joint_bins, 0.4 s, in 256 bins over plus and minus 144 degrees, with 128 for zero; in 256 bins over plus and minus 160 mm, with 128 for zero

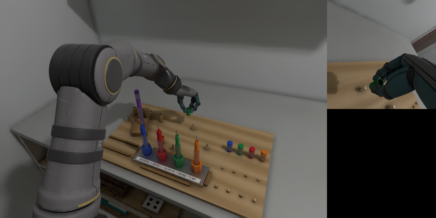R joints -10 32 2 88 -46 52 92, 577 16 907, 1 0 -100, 60 -80 1, 7, tips 12 29 104, 21 47 105, 5 50 105. Torso joints 493. Base. Camera 23 -215 1354, 69 42 -59, 46 -89 -9

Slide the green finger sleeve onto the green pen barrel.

127 110 128 145 129 131 129 0 128 129 127 128 128 128 128 127 128 128 128 128 128
